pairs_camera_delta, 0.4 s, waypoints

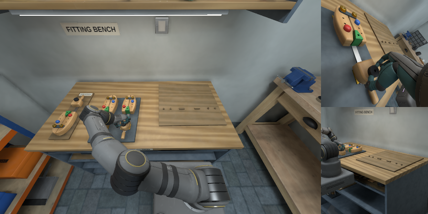R -217 105 659, 0 65 76, 86 -38 33, 16, tips 14 20 91, 14 58 92, 5 37 53. Base. Head 0 49. Camera 624, 0 -65 -76

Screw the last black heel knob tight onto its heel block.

position x=+0 y=-2 z=+1 rotation rx=+0.1 ry=-16.5 rz=-19.3 grip=+8 thumb thumb_x=-1 thumb_y=-4 thumb_z=+0 index index_x=-1 index_y=+5 index_z=+0 middle middle_x=+0 middle_y=-1 middle_z=+2 | base forward=+0 left=+0 turn_left=+0.0 | head pan=-0.4 tilt=-0.1
